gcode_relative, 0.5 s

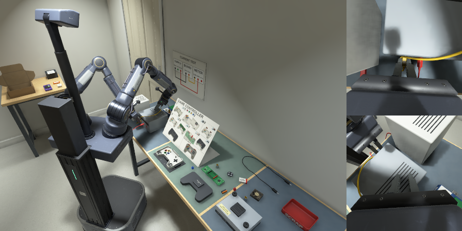R 470 -260 124, -14 58 -80, 99 14 -6, 22. L 359 -151 48, 31 -24 -92, -61 -80 0, 11. Base. Camera -806 -844 980, 79 27 -56, 31 -95 -2

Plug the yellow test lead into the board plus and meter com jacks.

T1 G91 G1 X-0.4 Y0.3 Z0.3 A0.0 B0.0 C0.0 S22.9
T2 G91 G1 X4.1 Y-3.0 Z0.8 A0.0 B0.0 C0.0 S0.0
